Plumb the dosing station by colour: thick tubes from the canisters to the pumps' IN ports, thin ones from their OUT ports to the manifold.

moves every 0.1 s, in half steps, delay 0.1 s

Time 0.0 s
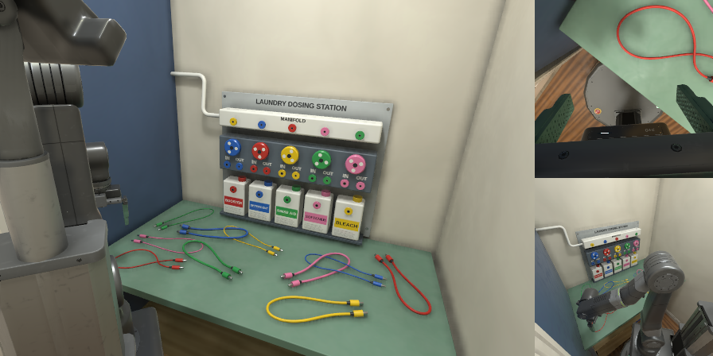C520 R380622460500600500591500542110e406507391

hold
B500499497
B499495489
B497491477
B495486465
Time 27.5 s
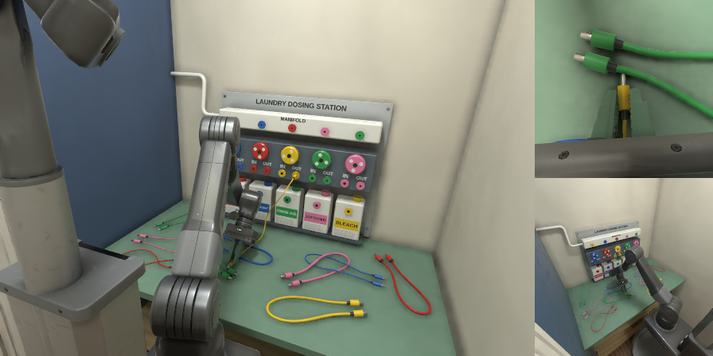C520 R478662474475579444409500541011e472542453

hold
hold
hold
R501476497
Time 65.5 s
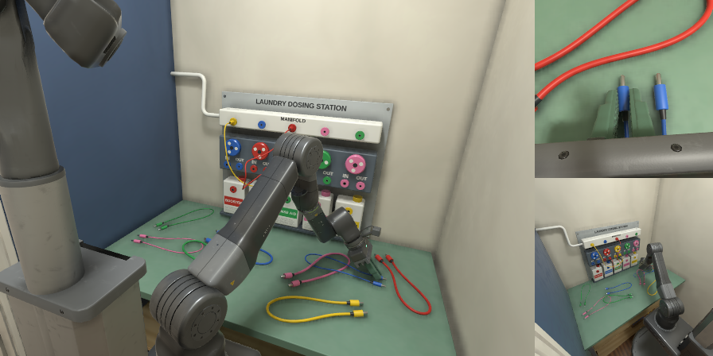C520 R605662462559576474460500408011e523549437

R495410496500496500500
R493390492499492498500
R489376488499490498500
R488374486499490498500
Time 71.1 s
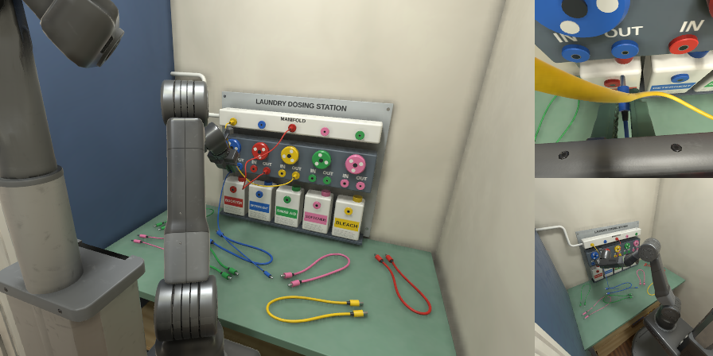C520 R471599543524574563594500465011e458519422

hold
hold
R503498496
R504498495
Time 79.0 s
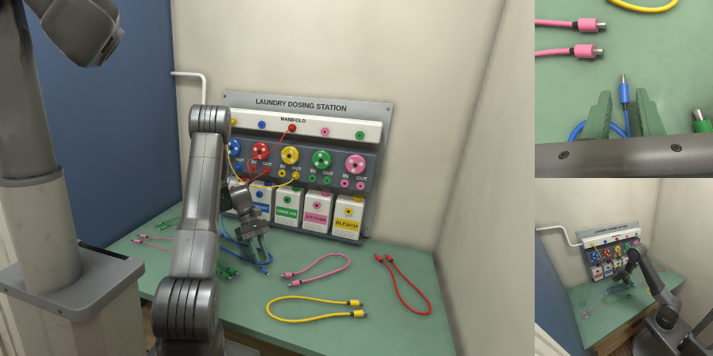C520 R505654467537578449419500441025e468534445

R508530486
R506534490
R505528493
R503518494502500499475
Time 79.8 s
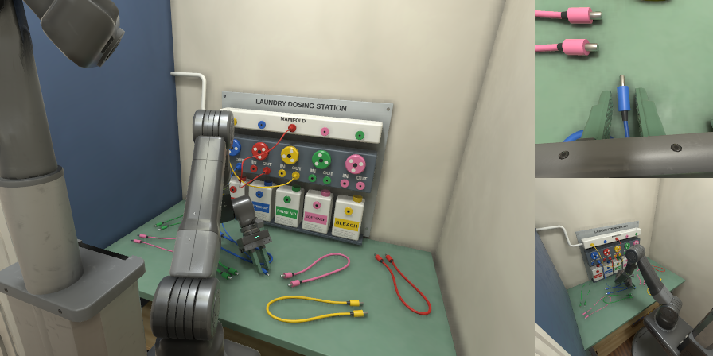C520 R507662464537578450419501441011e469538449

hold
hold
hold
hold
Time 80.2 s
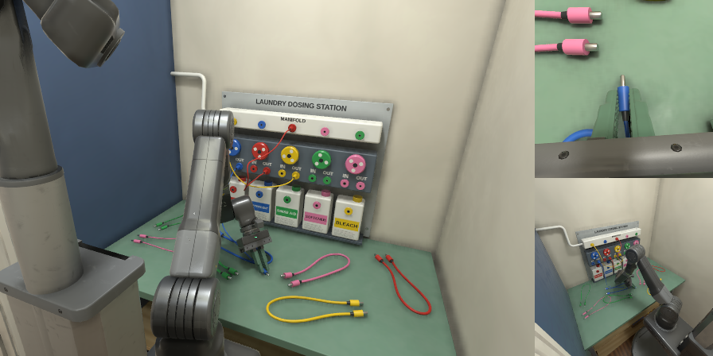C520 R507662464537578450419501441011e469538449

hold
R502500499
hold
hold
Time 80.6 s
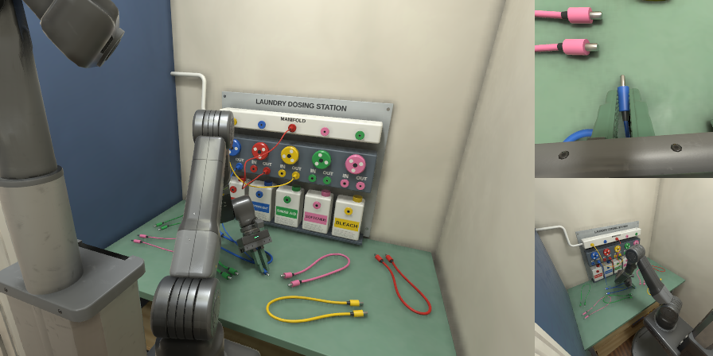C520 R507662465537578450419501441011e469538449

hold
hold
hold
R501476497
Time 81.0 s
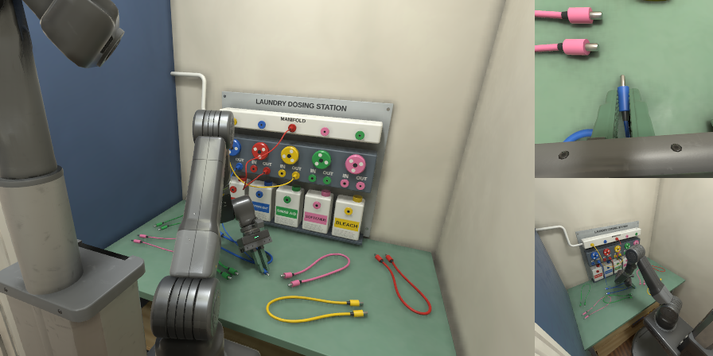C520 R507662465537578450419501441011e469538449

R499454494
R490456469
R481466449500498500500
R474452448500486500500
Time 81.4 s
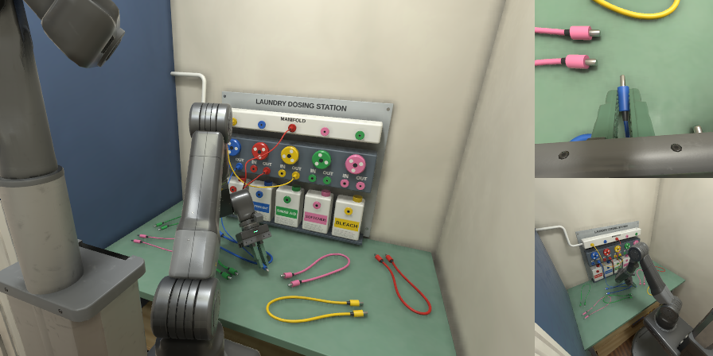C520 R505654459537579451419501441011e468531440

R470430462501472502500
R473406492501460502500
R479390521499452503500
R484382537499450503500
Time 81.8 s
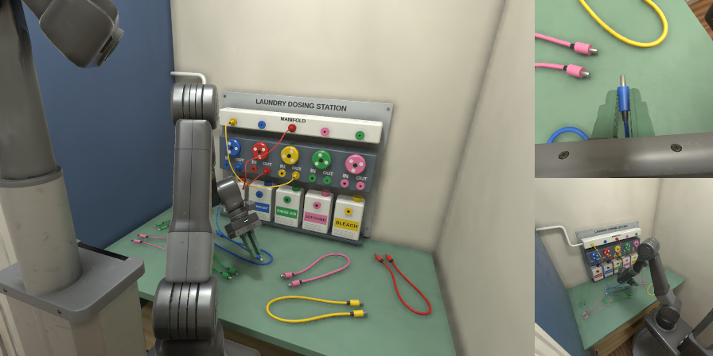C520 R499635457548580464439500420011e462518420

R485382543501448502500
R484384545500448500500
R485384547500448500500
R486384549501448502500
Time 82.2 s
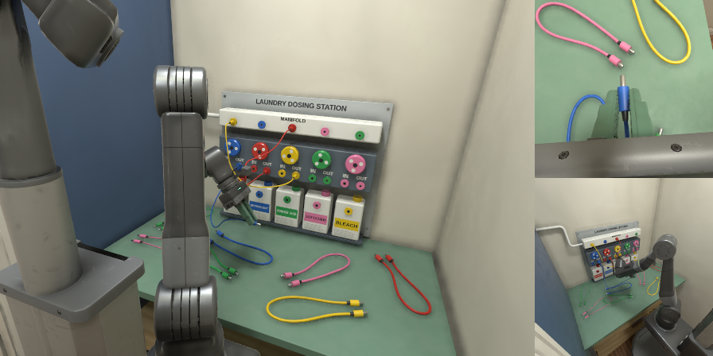C520 R495609467558580485475500403011e462511400

R486384549501446502500
R487386551500446500500
R485386552500446500500
R485386552500446500500
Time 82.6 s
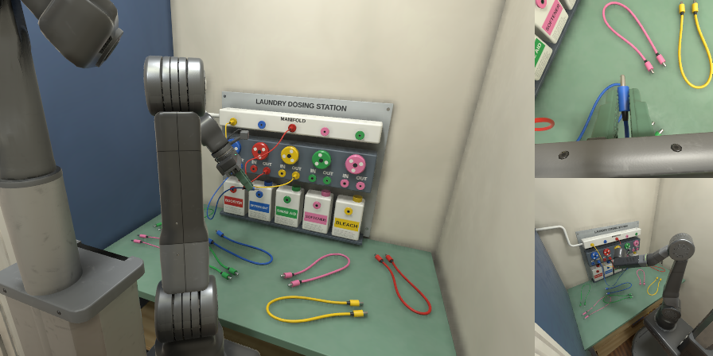C520 R492584478558581509515500401011e464508386

R486386553500446500500
R488392561499444498500
R489398570501442497500
R492410584503440498500
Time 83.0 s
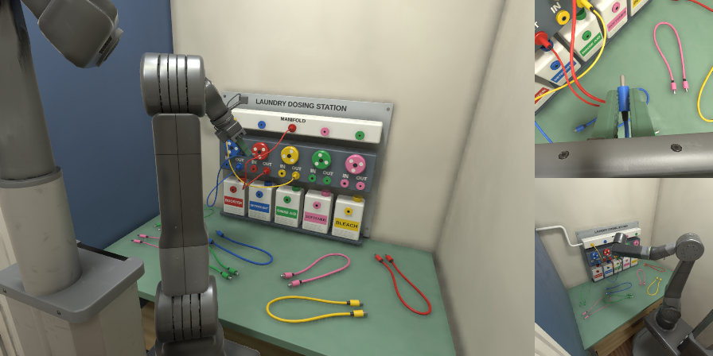C520 R489560492550581532555500416011e465507382

R500426598503438498500
R507454611503438496500
R509480619504442495500
R515502618505450497500
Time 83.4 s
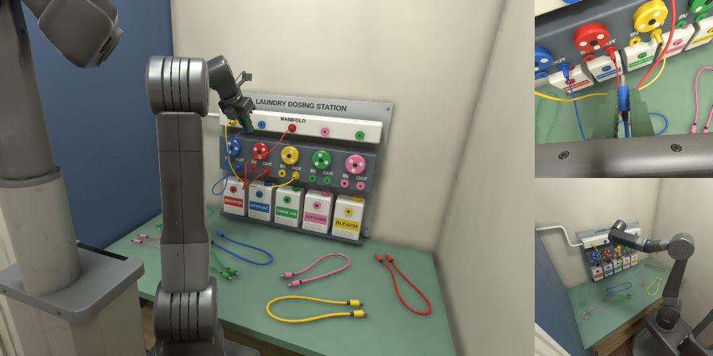C520 R490549515532579553586499449011e465509393

R520516606503462498500
R520518581502480499500
R516512550502494499500
R508504523
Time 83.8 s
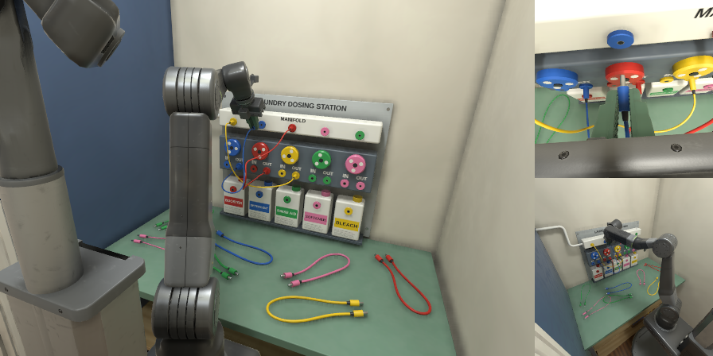C520 R494552534523578559594499465011e466513408

hold
hold
hold
hold
hold
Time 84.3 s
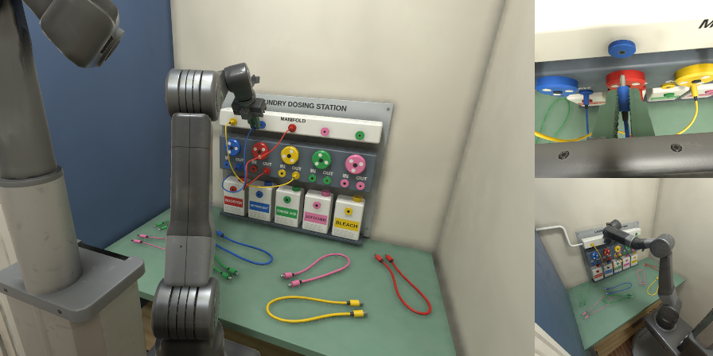C520 R494552535523578559594499465011e466513409

R506498506
R510496515499498503500
R512496521
R512498521
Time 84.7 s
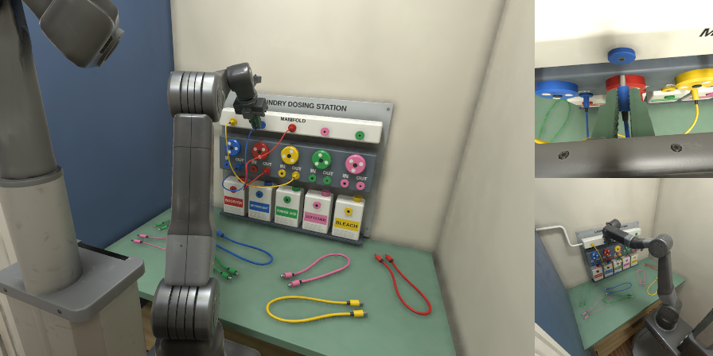C520 R496552538521578559594500466011e467515413

R508498518
R505496513
R504498511
R505498509
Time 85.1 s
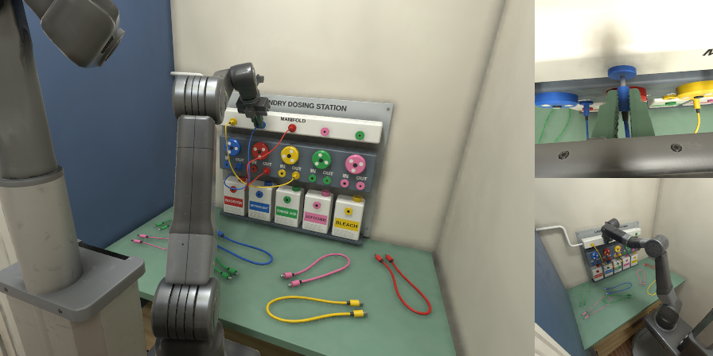C520 R497552542521578559594500466010e467517417

hold
hold
R507500512504500500500
R510500522
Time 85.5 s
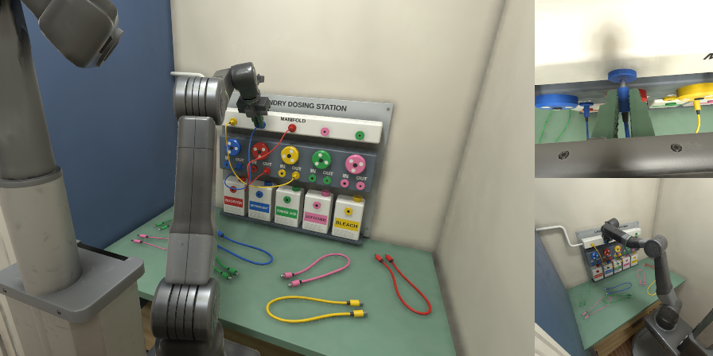C520 R497552542521578559594500466011e468517419

R512500530505502497500
R514500533
R514502533508500498500
R511504524
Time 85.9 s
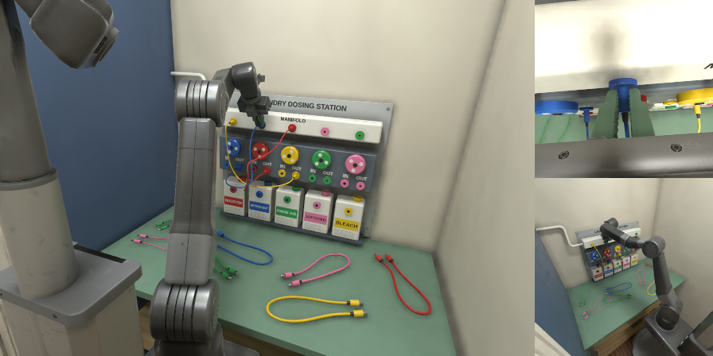C520 R498551544522578558594500465011e468519422

R505502509504498500500
R500500496500500500500
R499500489500500500500
R498500488500500500519
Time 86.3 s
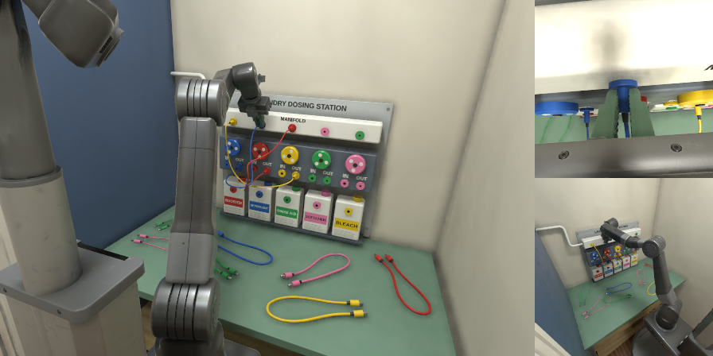C520 R498551544522578559594500465011e468518420

hold
hold
hold
hold
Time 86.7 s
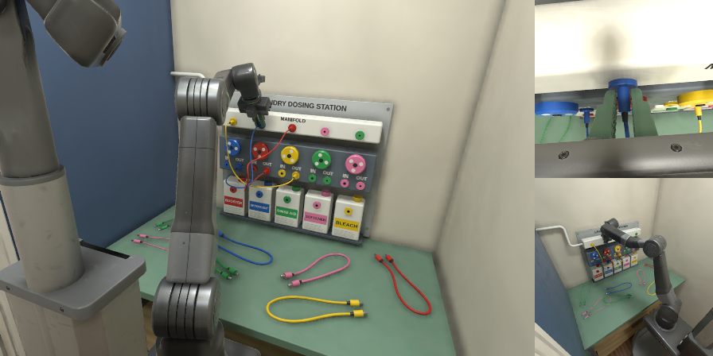C520 R498552543522578559594500465030e468517419

hold
hold
hold
hold
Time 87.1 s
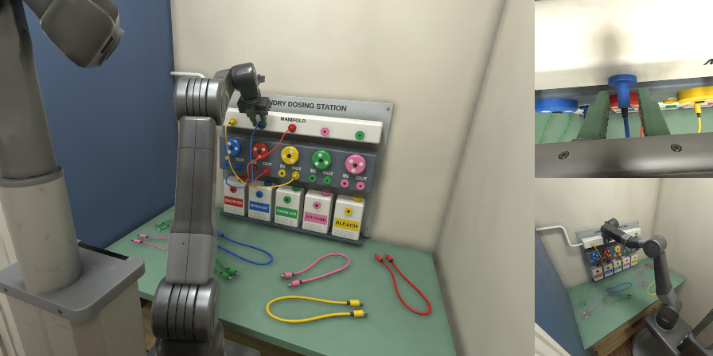C520 R498552543522578559594500465030e468517419

hold
hold
R494482481
R481464462500498500495
R449456457497486502500
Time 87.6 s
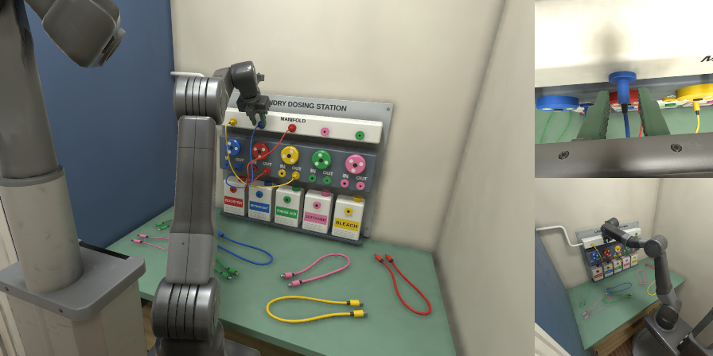C520 R496548540521578559594500466030e467516415

R414462468492474502500
R389480486490464503500
R376500503488456502500
R372518512487452501500
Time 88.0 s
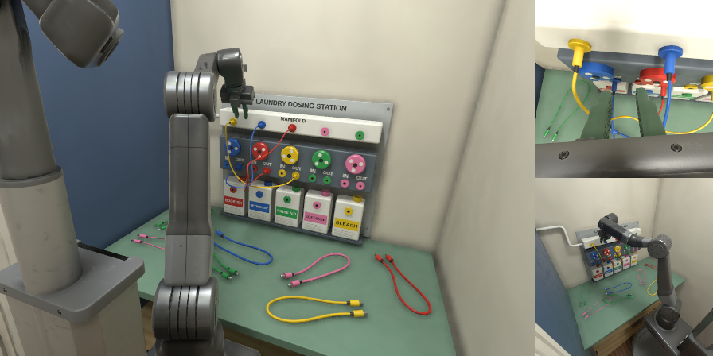C520 R474544536506582556600500490025e463515413

R374530515487452501500
R381544511487452501500
R388556507487450498500
R394568506487448498500
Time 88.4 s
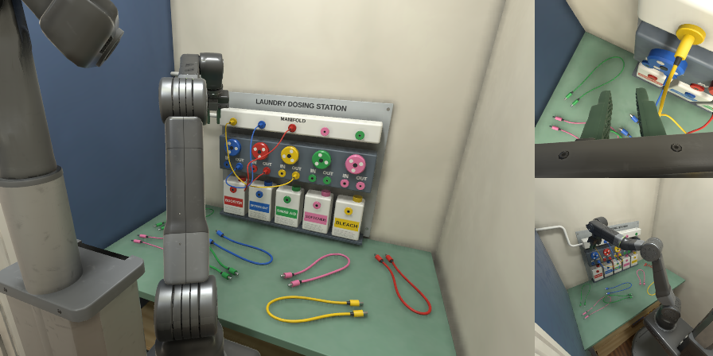C520 R447553539487588546596500527025e457519421

R399578503486448496500
R404584501488448495500
R408588499490446494500
R416592496493442495500
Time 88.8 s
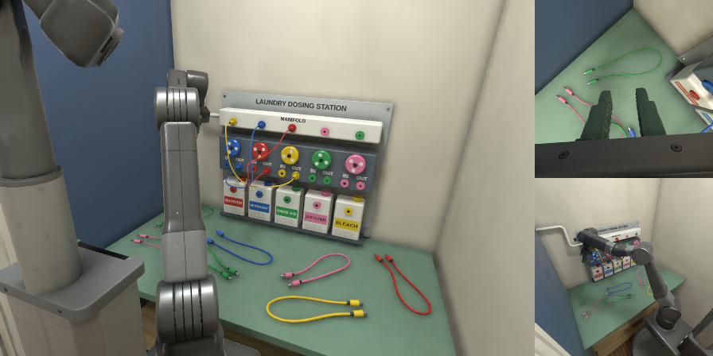C520 R425572540476592530578500563025e450525431

R424598494495436496500
R438606491499430498500
R450612489501424502500
R464616485501418506500
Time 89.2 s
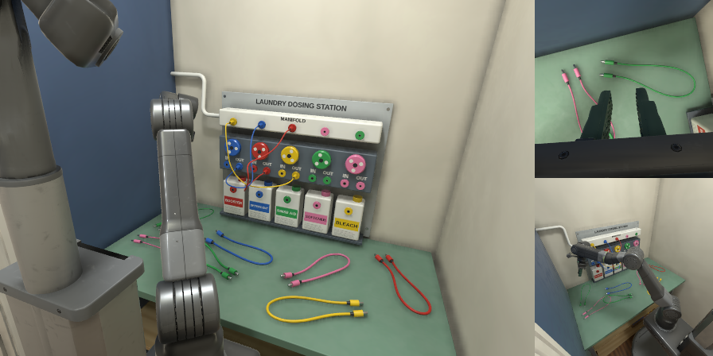C520 R411595539466593513536500593025e444533440

R472620483501414511500
R477620483501412513500
R481618483498412513500
R484618488496412514500
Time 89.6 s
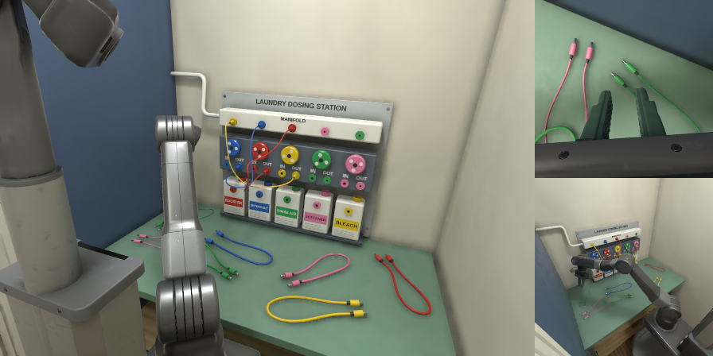C520 R405622536458590486471501596025e442548454

R486616492494416517500
R489612492493430516500
R491600491492448511500
R491574489494472506500
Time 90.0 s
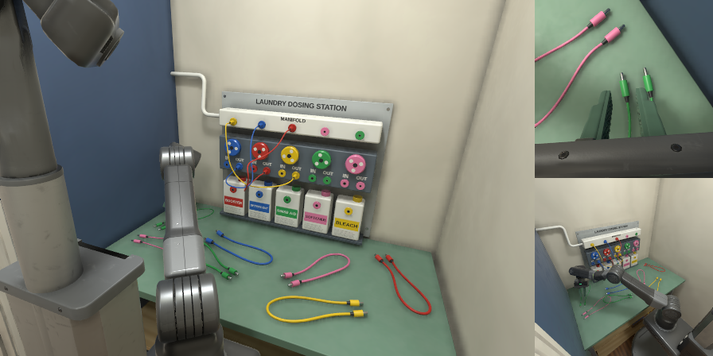C520 R402647535464584460426500568025e437574468

R493550488
R495522491
hold
R501498497
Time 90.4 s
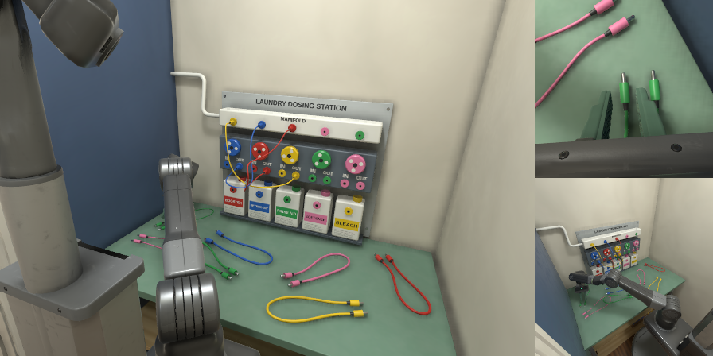C520 R401654534465583458424501565025e435578469

hold
R501500497
R497508495501498502500
R494518490
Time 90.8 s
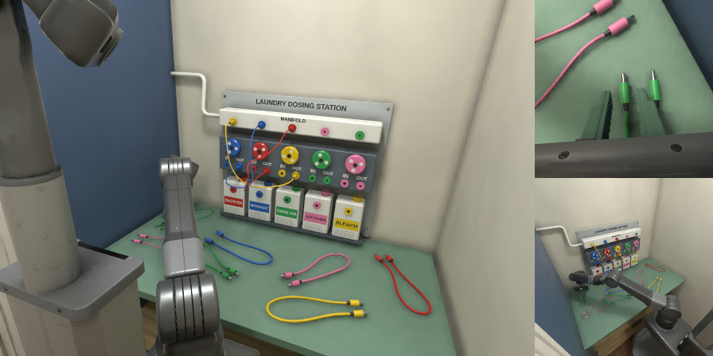C520 R401655533464583458424500564025e435578469

R494528490
R497532490
R498526492
R497514495502500499475
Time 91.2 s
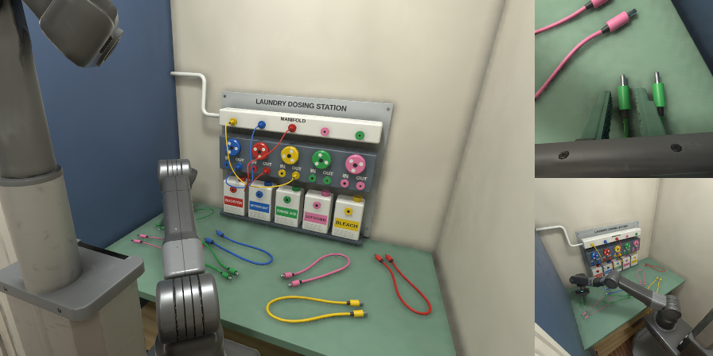C520 R399662532464583457423500564025e434580470

R500506496
hold
hold
hold
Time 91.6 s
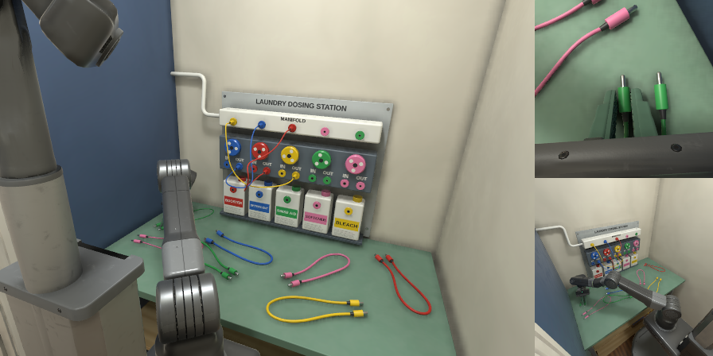C520 R399663531465584458423500564011e434580470

hold
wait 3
R501472497
R500444496500502500500
R503414485503514498500
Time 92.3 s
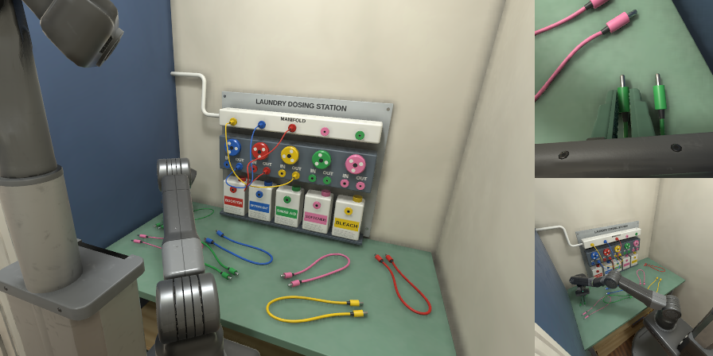C520 R399657531464584458424500565011e434576468

R507400467506528494500
R511390453509542491500
R510394444508552489500
R514394439508558486500
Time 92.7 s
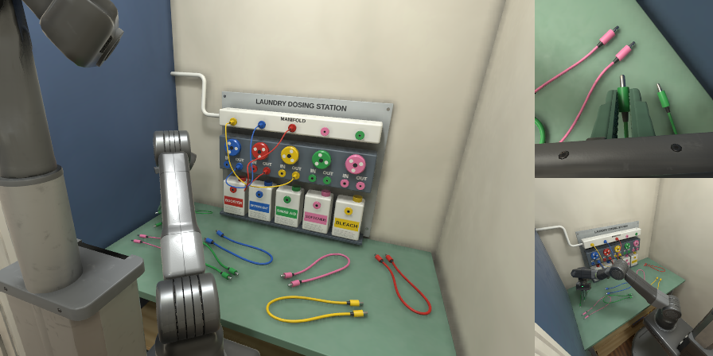C520 R401635523459588474446500584011e439547452

R518394437506560485500
R526396435505560488500
R538400440501558490500
R551400447499554494500
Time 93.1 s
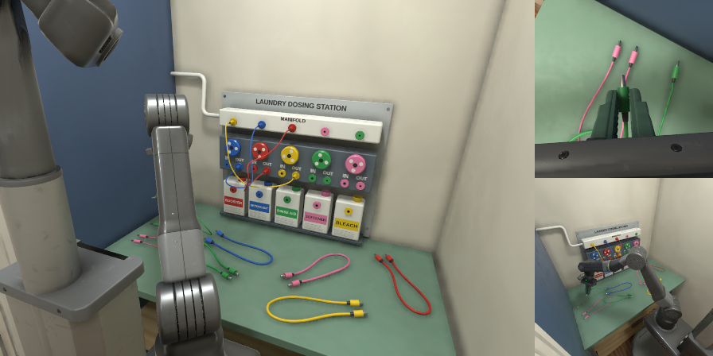C520 R406612509461592496489499599011e446523426

R564404455499548498500
R575406463500544500500
R580408467501540502500
R585410471499538503500
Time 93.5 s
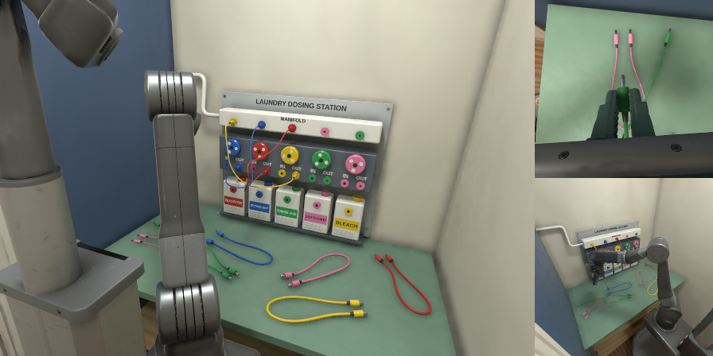C520 R421592501462592510524499597011e456513406

R589412476499536503500
R592414481502534503500
R592414485502534503500
R594416489502534503500
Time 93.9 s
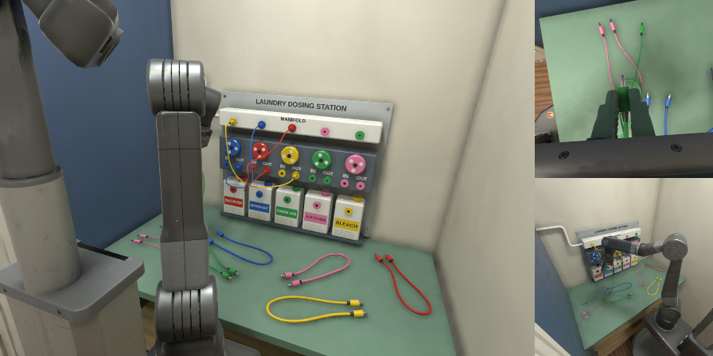C520 R441573497463591521549500587011e463509392

R596420492502532503500
R598420491505532504500
R600420490505532504500
R602422489504534503500
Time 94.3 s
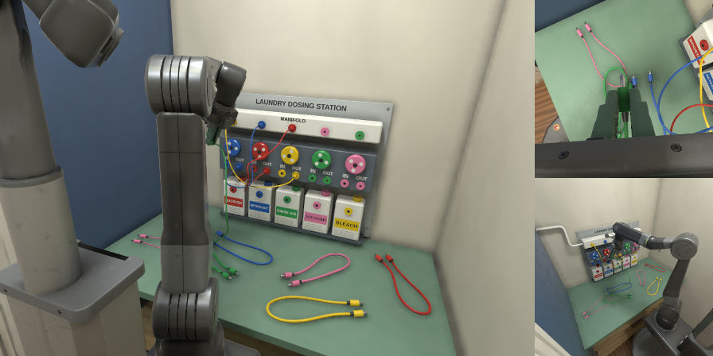C520 R463555495467589532569500573011e467508384

R603430491504534503500
R608444488504534503500
R616462486504536503500
R620492481504534503500
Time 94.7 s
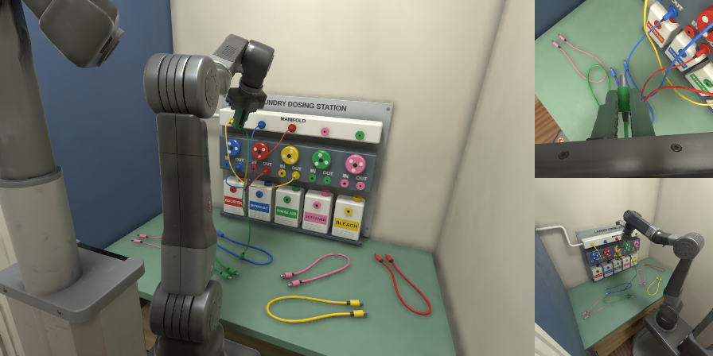C520 R487543492474587542585500552011e469507382

R621520479503532501500
R618540478504532500500
R614550483504532500500
R609562490504530500500
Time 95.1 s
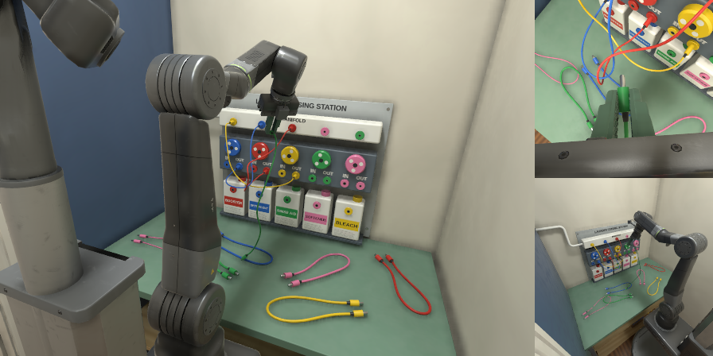C520 R513549488484585550595500530011e470507381

R602574503503530501500
R589586519502530499500
R573596533503530498500
R565602539503530498500
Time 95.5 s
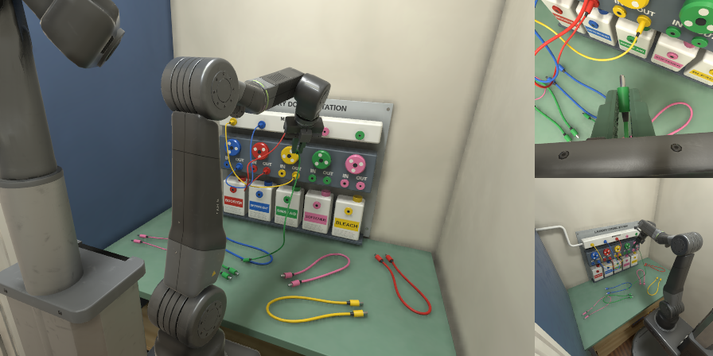C520 R533567491495584555600500508011e476508388

R566602537502532499500
R571598534502538499500
R575594532502542499500
R572584540501540497500
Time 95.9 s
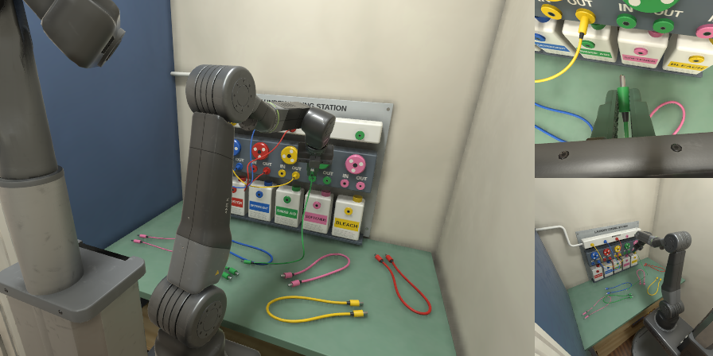C520 R549588498511583555598501480011e483512400

R564572549499534498500
R543546552499520498500
R520520544
R505502525502500499500
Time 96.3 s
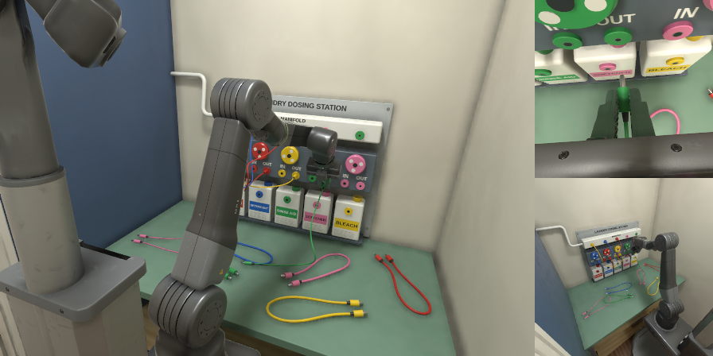C520 R560599509520583552594499465011e490517413

hold
R497498499
hold
hold
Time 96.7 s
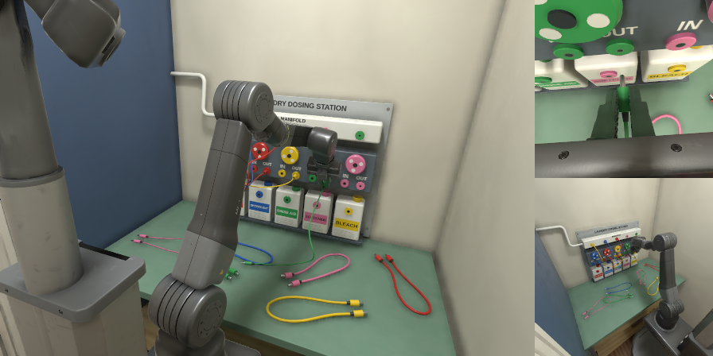C520 R560599510520583552594500465011e491518413

hold
hold
R496498497
hold
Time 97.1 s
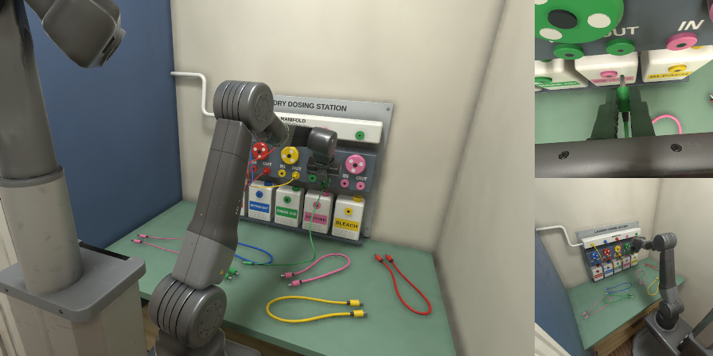C520 R559599510520583552594500465011e491518413

R497498499
hold
hold
R502498508
R508496518
